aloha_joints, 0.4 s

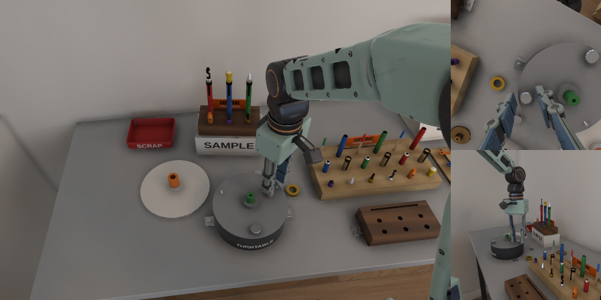R joints 1 13 -24 117 7 52 150, 400 -158 91, 0 0 -100, -1 100 0, 36. Torso joints 243. Base. Camera 183 225 695, 45 -47 -76, -73 -68 -2
[0.023, 0.224, -0.424, 2.039, 0.115, 0.901, 2.621, 0.26, 0.243, 0.000, 0.000, 0.000]

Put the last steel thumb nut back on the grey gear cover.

[0.104, 0.226, -0.344, 1.930, 0.091, 0.996, 1.991, 0.26, 0.243, 0.000, 0.000, 0.000]
